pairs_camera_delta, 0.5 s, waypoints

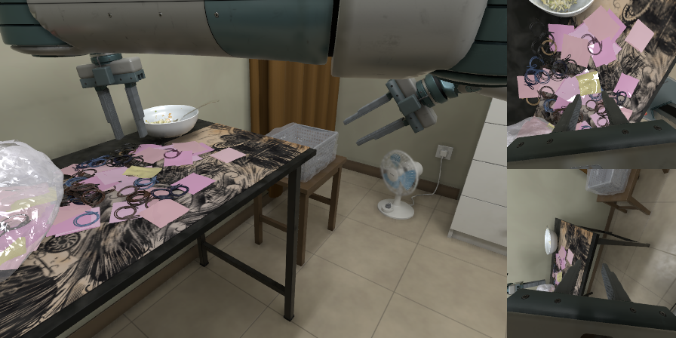R 255 -96 787, -67 38 64, 55 83 8, 50. L -296 -87 757, 13 89 44, 99 -7 -14, 50. Camera 1136, -2 -89 -46

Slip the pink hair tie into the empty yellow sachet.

R: position x=+0 y=+0 z=+0 rotation rx=+0.2 ry=-0.2 rz=-0.1 | L: position x=+83 y=-12 z=-76 rotation rx=+0.2 ry=+0.0 rz=+4.8
